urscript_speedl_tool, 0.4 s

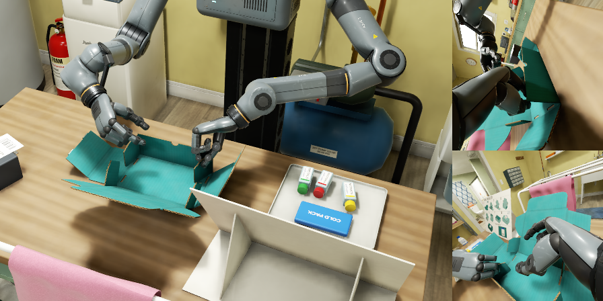R -180 852 1080, 83 54 -8, -8 -2 -100, 37, tips 17 10 124, 27 82 125, 6 43 74, -13 40 67. L -31 941 1086, -21 84 -50, 97 15 -17, 0, tips 9 -41 122, 24 -47 122, 6 -45 63, -14 -43 57. Base. Camera 1001, 2 64 77, 100 -3 0

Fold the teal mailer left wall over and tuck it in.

speedl(in_tool([-0.037, 0.047, -0.056, -0.10, 0.38, 0.56]), a=5) # right
rq_move(157) # right
set_thumb([0.000, 0.000, 0.000]) # right
set_index([0.000, 0.000, 0.000]) # right
set_middle([0.000, 0.000, 0.000]) # right
set_ring([0.000, 0.000, 0.000]) # right
speedl(in_tool([0.000, 0.000, 0.000, 0.00, 0.00, 0.00]), a=5) # left
rq_move(255) # left
set_thumb([0.000, 0.000, 0.000]) # left
set_index([0.000, 0.000, 0.000]) # left
set_middle([0.000, 0.000, 0.000]) # left
set_ring([0.000, 0.000, 0.000]) # left
set_base([0.000, 0.000, 0.000])
